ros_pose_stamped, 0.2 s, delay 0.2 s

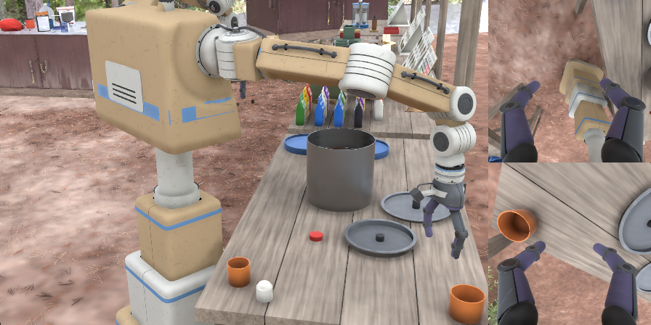R 285 -646 109, 0 0 -100, 36 93 0, 78, tips 0 -48 146, 0 47 147. L 390 280 253, -1 0 -100, 35 -94 0, 99, tips 0 58 146, 0 -57 147. Base. Camera -695 -1253 722, 56 75 -36, 79 -61 -3
right_pose: {position: {x: 0.2852, y: -0.6461, z: 0.1088}, orientation: {x: 0.184, y: 0.983, z: 0.001, w: 0.002}}
right_gripper: {position: 0.0779}
right_thumb: {thumb_x: 0.0000, thumb_y: -0.0476, thumb_z: 0.1461}
right_index: {index_x: 0.0000, index_y: 0.0469, index_z: 0.1467}
left_pose: {position: {x: 0.3903, y: 0.2796, z: 0.2531}, orientation: {x: 0.984, y: 0.176, z: -0.003, w: 0.001}}
left_gripper: {position: 0.0985}
left_thumb: {thumb_x: 0.0000, thumb_y: 0.0580, thumb_z: 0.1459}
left_index: {index_x: 0.0000, index_y: -0.0572, index_z: 0.1470}
base: {forward: 0.0000, left: 0.0000, turn_left: 0.000}

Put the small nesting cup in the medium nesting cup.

right_pose: {position: {x: 0.2851, y: -0.6466, z: 0.1087}, orientation: {x: 0.184, y: 0.983, z: 0.001, w: 0.003}}
right_gripper: {position: 0.0774}
right_thumb: {thumb_x: 0.0000, thumb_y: -0.0473, thumb_z: 0.1461}
right_index: {index_x: 0.0000, index_y: 0.0466, index_z: 0.1467}
left_pose: {position: {x: 0.3897, y: 0.2796, z: 0.2532}, orientation: {x: 0.985, y: 0.175, z: -0.002, w: 0.000}}
left_gripper: {position: 0.0990}
left_thumb: {thumb_x: 0.0000, thumb_y: 0.0581, thumb_z: 0.1459}
left_index: {index_x: 0.0000, index_y: -0.0575, index_z: 0.1469}
base: {forward: -0.0041, left: -0.0167, turn_left: -0.050}
